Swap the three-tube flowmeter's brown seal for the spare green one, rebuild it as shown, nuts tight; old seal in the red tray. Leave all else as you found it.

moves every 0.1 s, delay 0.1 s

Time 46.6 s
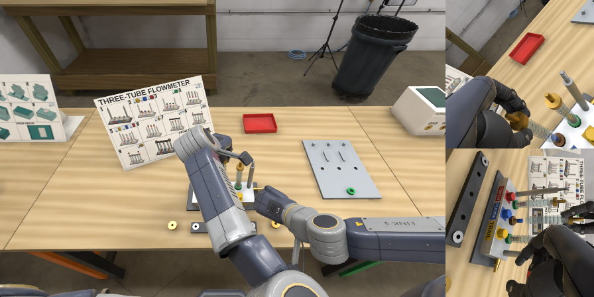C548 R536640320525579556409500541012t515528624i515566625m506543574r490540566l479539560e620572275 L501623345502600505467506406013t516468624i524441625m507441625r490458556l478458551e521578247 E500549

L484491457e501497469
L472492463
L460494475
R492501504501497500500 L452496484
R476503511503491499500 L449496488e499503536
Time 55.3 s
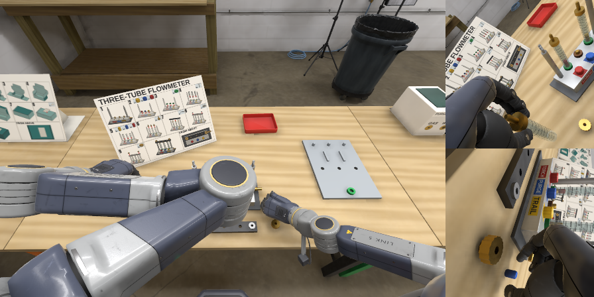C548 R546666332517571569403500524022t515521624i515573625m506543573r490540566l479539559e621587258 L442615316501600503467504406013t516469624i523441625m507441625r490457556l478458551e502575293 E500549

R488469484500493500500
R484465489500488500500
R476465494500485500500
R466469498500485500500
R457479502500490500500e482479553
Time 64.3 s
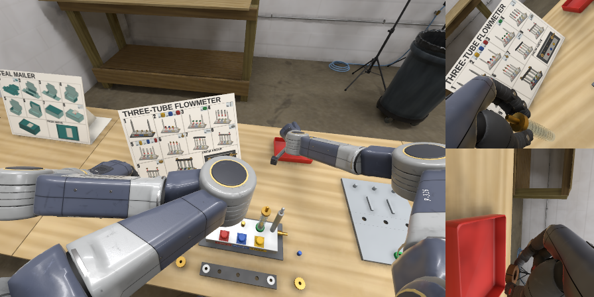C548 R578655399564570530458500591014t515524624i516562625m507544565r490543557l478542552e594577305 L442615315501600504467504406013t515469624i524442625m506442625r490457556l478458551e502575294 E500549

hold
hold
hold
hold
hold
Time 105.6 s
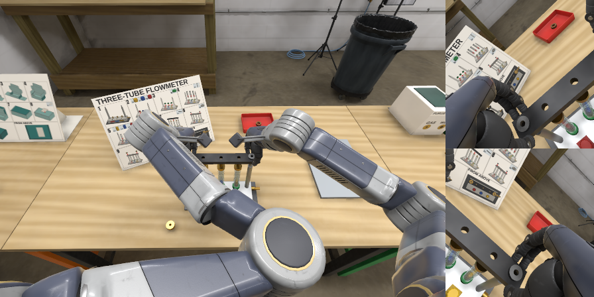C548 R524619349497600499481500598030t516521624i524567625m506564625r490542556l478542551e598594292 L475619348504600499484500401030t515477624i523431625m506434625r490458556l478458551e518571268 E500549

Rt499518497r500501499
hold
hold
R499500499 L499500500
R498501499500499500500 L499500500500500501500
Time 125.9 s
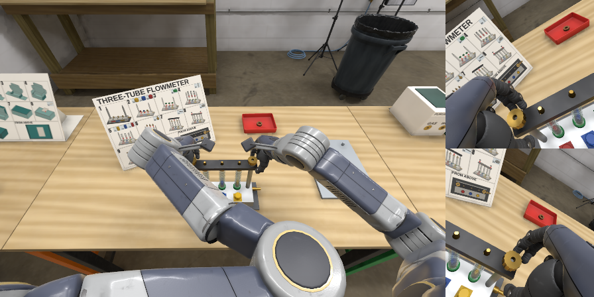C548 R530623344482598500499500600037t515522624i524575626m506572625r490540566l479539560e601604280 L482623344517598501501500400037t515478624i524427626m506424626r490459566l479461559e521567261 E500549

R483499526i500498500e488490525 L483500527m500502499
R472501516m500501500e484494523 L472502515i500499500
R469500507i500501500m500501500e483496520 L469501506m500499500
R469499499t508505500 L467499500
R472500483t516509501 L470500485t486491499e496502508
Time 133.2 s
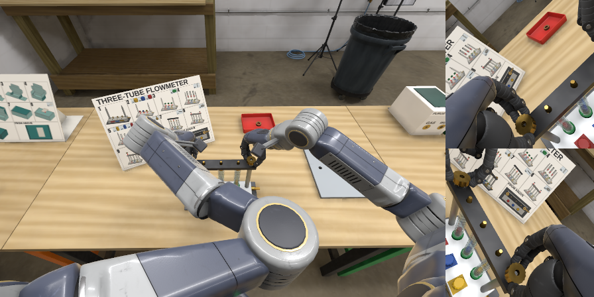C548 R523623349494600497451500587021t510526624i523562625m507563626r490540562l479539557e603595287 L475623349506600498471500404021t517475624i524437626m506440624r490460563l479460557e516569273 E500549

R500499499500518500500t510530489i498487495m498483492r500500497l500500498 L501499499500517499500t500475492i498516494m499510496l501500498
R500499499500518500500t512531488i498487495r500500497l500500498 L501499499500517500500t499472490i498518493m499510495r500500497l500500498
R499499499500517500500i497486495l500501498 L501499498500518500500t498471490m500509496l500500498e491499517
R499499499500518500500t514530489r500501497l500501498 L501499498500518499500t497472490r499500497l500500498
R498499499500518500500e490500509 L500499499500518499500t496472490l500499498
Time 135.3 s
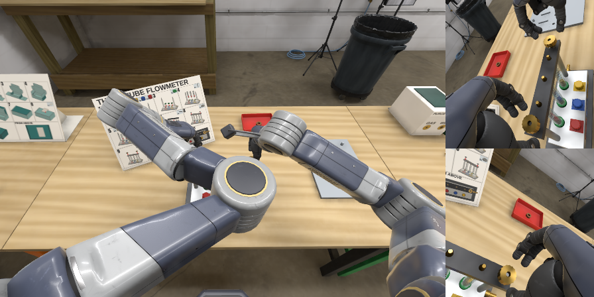C548 R526614346493600501507499600051t513513624i523579625m505579624r490541561l478540554e596594294 L473613345504600495426500433053t518488624i524421626m506420625r490460560l479460555e508567288 E500549

R524488471499488500500m501505501r500500502l500500503 L476489471500485500500t497503500r500500504l500501504e505494495
R526491468499486500500t501499501r500500502l500500502 L474492470500484500500l500501504e504485497
R526492468500486500500r500500502 L474493469500484500500r500500502l501501502e503480498
R526492469500486500500r500500502 L474493469500484500500r500500502l500500501e501478500
R526492469499486500500r500500502l501500501 L473493469499484500500e499480502
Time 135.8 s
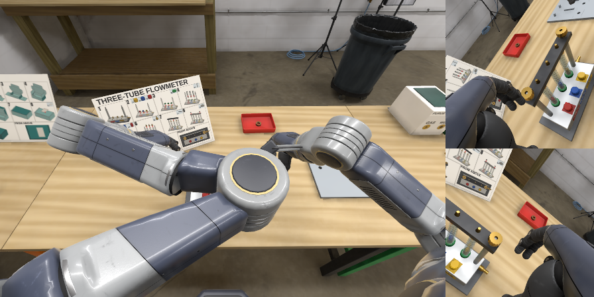C548 R540609330493600500482499598060t515509625i523584625m506584625r490541564l478540558e610597275 L459608329506600497449501414060t515491624i524416626m506416625r490460565l479461559e510559286 E500549

R526492469499486499500 L473493469499484500500e496487505
R524492471500487499500r500500502 L476494471500485500500e495488505
R514495482500492500500r500499501l500499501 L485496482500491500500e498490503
Le499495501
L498500500
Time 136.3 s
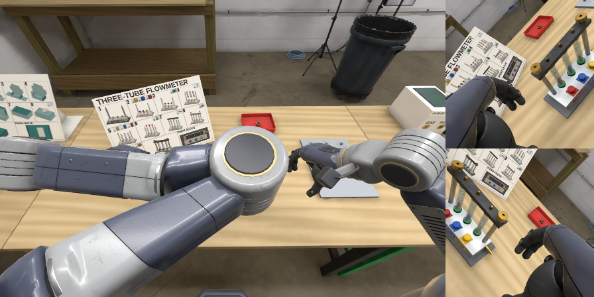C548 R550605319493600498465499593060t515509625i523584625m506584625r490540566l479539560e615598259 L450605318507600499467501405060t515491624i524416626m506416625r490460566l478461559e508553289 E500549

R499499500
R499499499
hold
hold
hold
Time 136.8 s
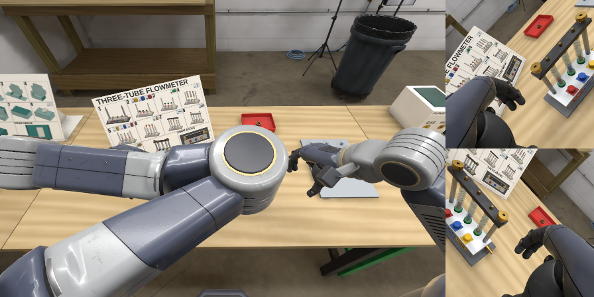C548 R550605319493600498465500594060t515509625i523584625m506584625r490540566l479539560e615598259 L450605318507600498467501406060t515491624i524416626m506416625r490460566l478461559e508553288 E500549

L498500499
hold
hold
hold
L499499498
hold
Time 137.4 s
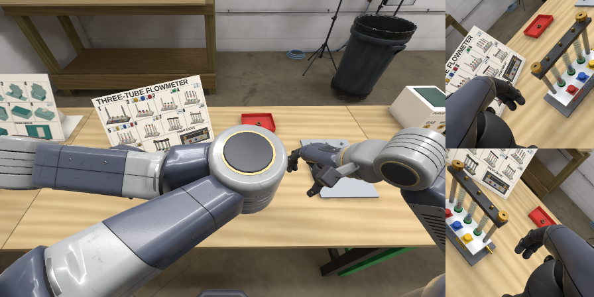C548 R550605319493600498465500594060t515509625i523584625m506584625r490540566l479539560e615598259 L450605318507600498467501406060t515491624i524416626m506416625r490460566l478461559e508553288 E500549

hold
hold
hold
L499500499
hold
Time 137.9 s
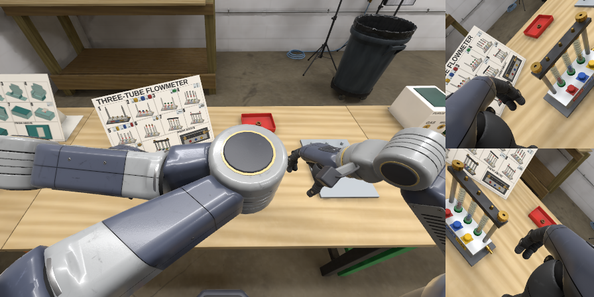C548 R550605319493600498465500594060t515509625i523584625m506584625r490540566l479539560e615598259 L450605318507600498467501406060t515491624i524416626m506416625r490460566l478461559e508553288 E500549

hold
hold
hold
hold
hold
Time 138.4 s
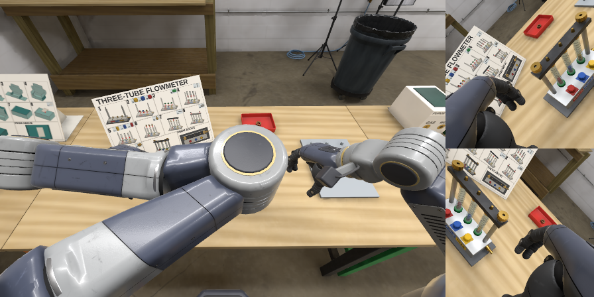C548 R550605319493600498465500594060t515509625i523584625m506584625r490540566l479539560e615598259 L450605318507600498467501406060t515491624i524416626m506416625r490460566l478461559e508553288 E500549

done
